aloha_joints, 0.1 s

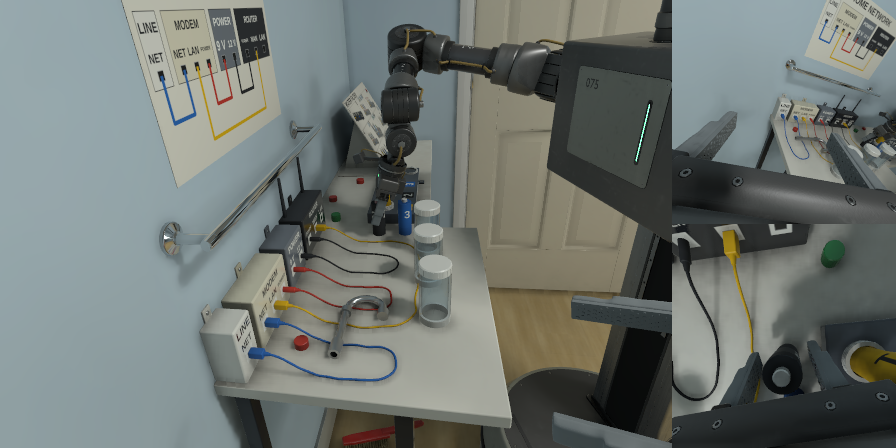R joints 107 38 -122 122 -65 -19 0, 511 -280 55, 32 -6 -94, -17 -99 0, 56. L joints -4 54 49 119 -67 16 -100, 467 458 274, 79 -59 -14, -58 -81 12, 110. Torso joints 665. Camera 648 674 528, -3 -89 -45, -99 8 -10
[-0.061, 0.942, 0.859, 2.074, -1.161, 0.279, -1.751, 1.00, 1.869, 0.656, -2.133, 2.126, -1.133, -0.326, 0.006, 0.51, 0.665]

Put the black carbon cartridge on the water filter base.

[-0.061, 0.941, 0.859, 2.074, -1.161, 0.279, -1.751, 1.00, 1.869, 0.654, -2.132, 2.126, -1.136, -0.325, 0.014, 0.24, 0.665]
